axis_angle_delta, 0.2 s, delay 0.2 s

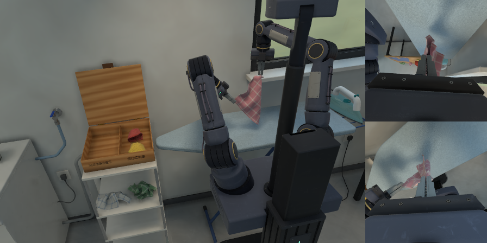R 490 -156 1215, -2 1 -100, -46 -89 0, 2. L 471 -3 1085, -16 -70 -70, 98 -21 -1, 2. Base. Camera -699 456 1745, 84 -13 -53, -19 -98 -7

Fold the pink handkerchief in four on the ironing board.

right position: 1.4 -0.3 -1.2; rotation: -0.08 -0.13 -0.99 8.8; gripper: 0.0
left position: 1.8 1.7 1.4; rotation: 0.91 -0.20 0.35 11.9; gripper: 0.4
base: 0.0 0.0 0.0
